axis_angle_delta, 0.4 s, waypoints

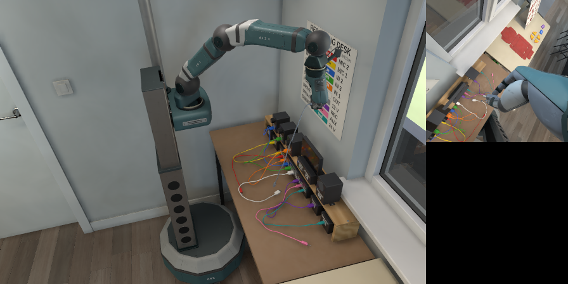R 463 -429 607, 7 58 -81, -6 -81 -58, 1, tips 17 36 124, 16 59 125, 7 45 62. Base. Camera -46 -1339 1219, 11 79 -60, 97 -21 -9

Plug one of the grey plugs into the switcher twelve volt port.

position: 0.7 -1.7 -0.6; rotation: 0.01 0.00 -1.00 0.5; gripper: 0.0; thumb: 0.1 0.8 -0.2; index: 0.1 -0.7 -0.2; middle: 0.0 0.0 0.1
base: 0.0 0.0 0.0
